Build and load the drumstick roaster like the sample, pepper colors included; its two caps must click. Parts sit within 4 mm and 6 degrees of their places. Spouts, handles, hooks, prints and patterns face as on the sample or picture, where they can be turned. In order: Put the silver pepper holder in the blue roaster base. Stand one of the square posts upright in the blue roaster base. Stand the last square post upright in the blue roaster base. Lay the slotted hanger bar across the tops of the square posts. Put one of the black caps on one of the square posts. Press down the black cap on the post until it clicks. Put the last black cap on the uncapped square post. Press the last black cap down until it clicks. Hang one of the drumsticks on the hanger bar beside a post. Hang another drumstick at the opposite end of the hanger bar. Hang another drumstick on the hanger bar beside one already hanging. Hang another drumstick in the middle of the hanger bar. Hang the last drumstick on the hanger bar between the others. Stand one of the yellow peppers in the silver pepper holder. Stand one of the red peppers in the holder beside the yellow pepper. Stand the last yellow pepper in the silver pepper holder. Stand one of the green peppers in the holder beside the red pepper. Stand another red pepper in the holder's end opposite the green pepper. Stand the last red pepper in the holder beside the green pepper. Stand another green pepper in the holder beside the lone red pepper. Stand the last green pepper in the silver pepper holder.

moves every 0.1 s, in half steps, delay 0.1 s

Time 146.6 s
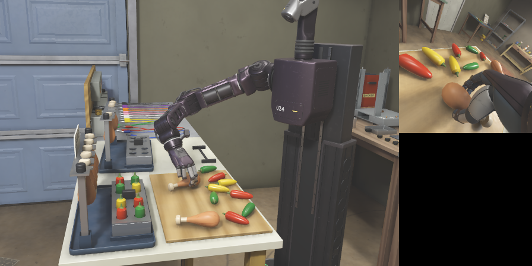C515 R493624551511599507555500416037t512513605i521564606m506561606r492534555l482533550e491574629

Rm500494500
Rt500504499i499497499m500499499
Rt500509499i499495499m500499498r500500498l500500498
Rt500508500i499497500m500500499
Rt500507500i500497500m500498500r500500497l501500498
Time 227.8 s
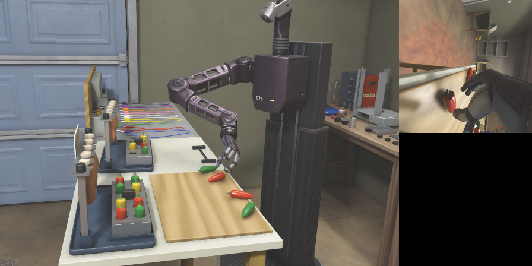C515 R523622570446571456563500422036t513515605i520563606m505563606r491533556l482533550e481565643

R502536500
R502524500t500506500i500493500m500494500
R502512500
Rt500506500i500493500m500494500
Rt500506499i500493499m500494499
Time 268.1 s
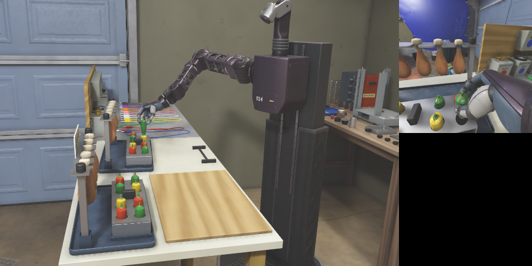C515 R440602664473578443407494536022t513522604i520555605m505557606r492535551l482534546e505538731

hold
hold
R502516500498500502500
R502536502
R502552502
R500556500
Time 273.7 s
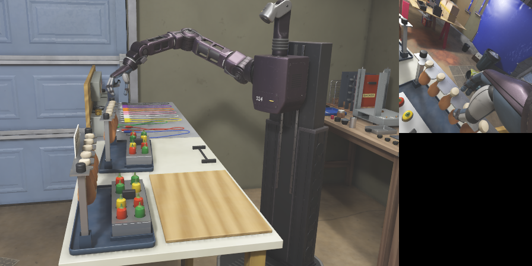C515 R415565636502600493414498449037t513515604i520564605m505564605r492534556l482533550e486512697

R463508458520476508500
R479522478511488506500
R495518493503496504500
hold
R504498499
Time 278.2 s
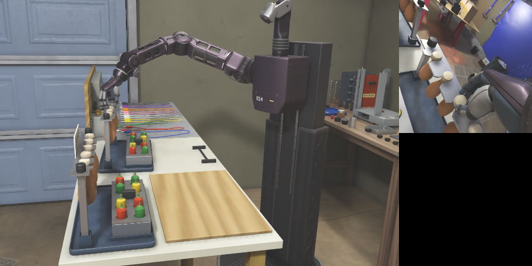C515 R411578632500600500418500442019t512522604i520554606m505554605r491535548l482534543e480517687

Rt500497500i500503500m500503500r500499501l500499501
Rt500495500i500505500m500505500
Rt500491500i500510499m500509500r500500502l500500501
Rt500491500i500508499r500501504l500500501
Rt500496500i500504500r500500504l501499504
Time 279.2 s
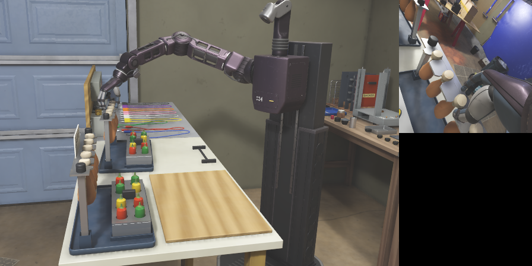C515 R411578632500600501418500442037t512515604i520564605m505564605r492534554l482533549e480517687

R512444500t500483500i500517500m500517500
R523428502t500476499i500522500m500525500l501500501
R546412505t500480499l501500501
R567406509
R578410511i500504499
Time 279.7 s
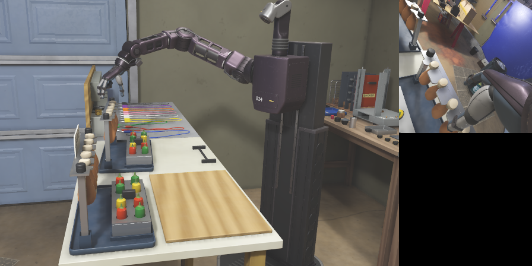C515 R419560633499600500418500442081t512490603i520587605m506589605r492534555l482533550e486509693

R574420512
R559438509e534470530
R542456504
R523476502
hold
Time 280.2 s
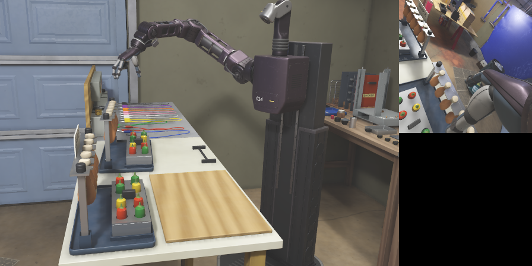C515 R431546635499600500418499442081t512490603i520589604m506590605r492534555l482533550e494502700

hold
R502500498
hold
hold
hold
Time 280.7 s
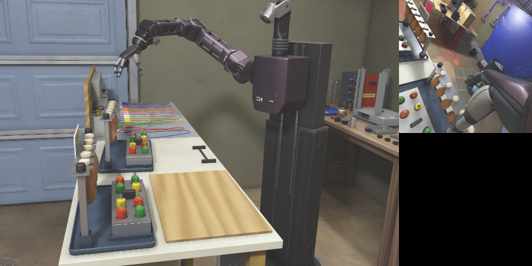C515 R431546635500600500418500442081t512490603i520589604m506590605r492534555l482533550e494502700

hold
R502500498
hold
hold
hold
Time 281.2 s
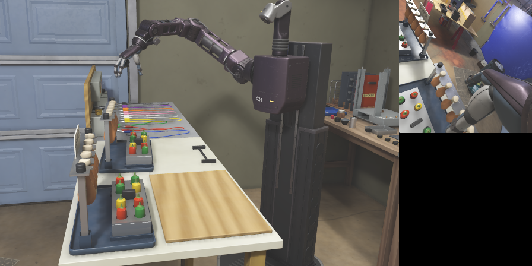C515 R431546635500600500418500442081t512490603i520589604m506590605r492534555l482533550e493502700

done
